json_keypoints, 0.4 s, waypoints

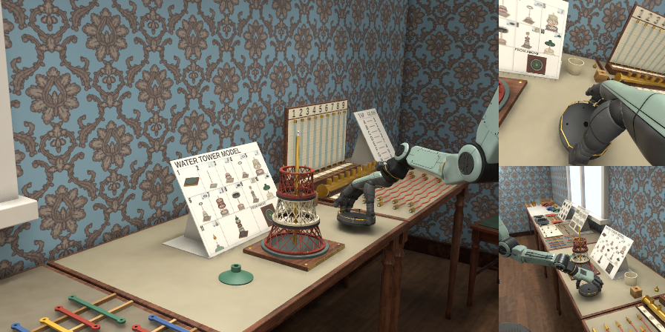R 630 -297 814, 14 30 -94, 91 -41 0, 115, tips 9 0 149, 30 148 138, 6 134 148, -16 132 143. Base. Camera -58 1256 1348, 57 -79 -22, -81 -59 1
{"arm": {"points": [614.0, -333.3, 927.2, 568.9, -269.6, 813.7, 692.1, -325.1, 814.0], "thumb": [9.4, -0.4, 148.9], "index": [29.7, 147.9, 137.7], "middle": [5.7, 134.1, 148.4], "ring": [-16.4, 132.4, 143.4]}, "base": [0.0, 0.0, 0.000]}

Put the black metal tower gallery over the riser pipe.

{"arm": {"points": [625.1, -268.0, 1064.9, 583.8, -206.9, 950.9, 699.9, -258.5, 951.9], "thumb": [6.6, 25.4, 150.1], "index": [29.6, 147.9, 137.7], "middle": [7.5, 122.5, 150.4], "ring": [-15.7, 119.0, 147.3]}, "base": [-0.1, 0.0, 0.000]}
